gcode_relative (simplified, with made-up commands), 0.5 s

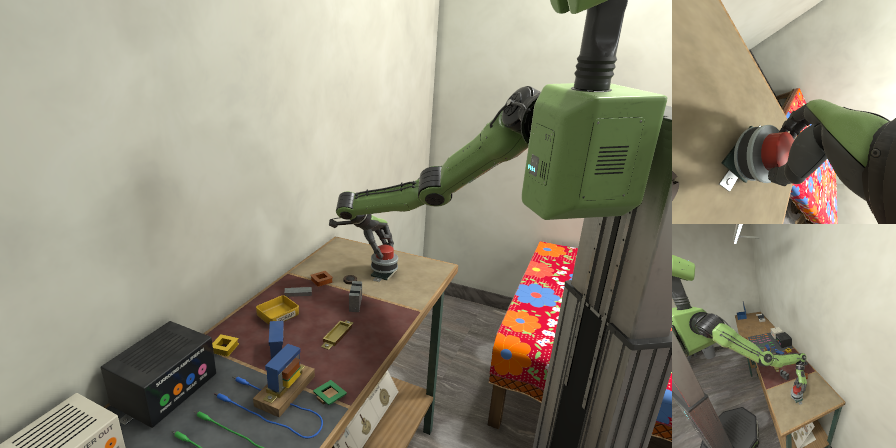R 318 -549 85, -40 30 -87, -56 -83 -2, 53, tips 15 13 124, 24 81 125, 6 80 125, -11 43 56. Camera 623 892 816, -9 -91 -40, -99 11 -1

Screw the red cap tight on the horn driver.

G91 G1 X0.6 Y-0.3 Z0.2 A-0.5 B-0.5 C4.9 S58.1
M100 (thumb) -0.6 -15.2 1.1
M100 (index) 1.1 11.5 0.6
M100 (middle) 0.3 10.3 1.8
